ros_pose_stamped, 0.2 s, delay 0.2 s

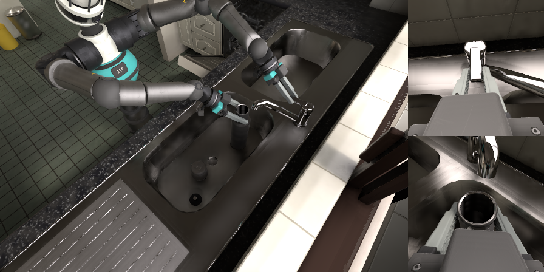R 561 205 230, 64 50 -59, 61 -79 0, 55. L 672 355 271, 78 2 -62, 3 -100 -1, 22. Camera 824 -257 880, -41 37 -83, 74 67 -7
right_pose: {position: {x: 0.5613, y: 0.2051, z: 0.2300}, orientation: {x: -0.844, y: -0.288, z: -0.428, w: 0.147}}
right_gripper: {position: 0.0552}
left_pose: {position: {x: 0.6724, y: 0.3550, z: 0.2711}, orientation: {x: -0.900, y: -0.011, z: -0.435, w: 0.008}}
left_gripper: {position: 0.0224}

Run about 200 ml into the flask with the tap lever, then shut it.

right_pose: {position: {x: 0.6008, y: 0.2262, z: 0.2305}, orientation: {x: -0.850, y: -0.272, z: -0.431, w: 0.136}}
right_gripper: {position: 0.0453}
left_pose: {position: {x: 0.6727, y: 0.3540, z: 0.2711}, orientation: {x: -0.901, y: -0.017, z: -0.434, w: 0.010}}
left_gripper: {position: 0.0158}
